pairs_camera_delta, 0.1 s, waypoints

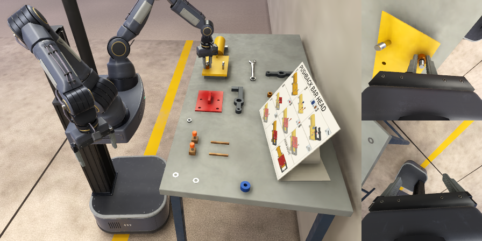R -280 111 962, 6 76 65, -77 45 -45, 110. L 152 -313 1621, 6 75 65, -98 18 -12, 21. Base. Camera 1712, -7 -76 -65

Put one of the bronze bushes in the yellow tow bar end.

R: position x=+0 y=+0 z=+0 rotation rx=-0.3 ry=-0.3 rz=-0.1 | L: position x=-1 y=+0 z=+1 rotation rx=+0.3 ry=-0.2 rz=+0.1 grip=+33 | base forward=+0 left=+0 turn_left=+0.0
